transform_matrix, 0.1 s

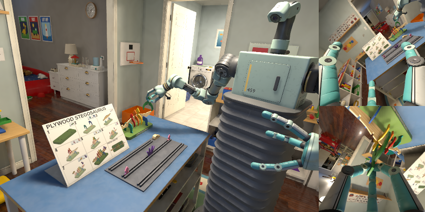R 167 -696 261, 40 -65 -64, 85 52 1, 1, tips 0 -11 146, 6 5 144, -6 5 144. L 438 148 415, 12 -99 -7, -98 -11 -16, 142, tips 0 82 147, 71 -41 147, -71 -41 147. Base. Camera 989 287 652, -65 -69 -32, -74 67 7
right matrix: -0.334 0.852 0.404 0.167 0.550 0.524 -0.650 -0.696 -0.766 0.005 -0.643 0.261; gripper: 0.001; thumb: 0.000 -0.011 0.146; index: 0.006 0.005 0.144; middle: -0.006 0.005 0.144
left matrix: -0.152 -0.980 0.125 0.438 -0.090 -0.112 -0.990 0.148 0.984 -0.162 -0.071 0.415; gripper: 0.142; thumb: 0.000 0.082 0.147; index: 0.071 -0.041 0.147; middle: -0.071 -0.041 0.147
base: 0.000 0.000 0.000

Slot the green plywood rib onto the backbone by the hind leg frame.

right matrix: -0.226 0.934 0.275 0.173 0.602 0.356 -0.714 -0.749 -0.765 0.004 -0.644 0.242; gripper: 0.013; thumb: 0.000 0.014 0.130; index: -0.007 -0.014 0.131; middle: 0.006 -0.014 0.131
left matrix: -0.154 -0.980 0.125 0.438 -0.090 -0.112 -0.990 0.148 0.984 -0.163 -0.071 0.415
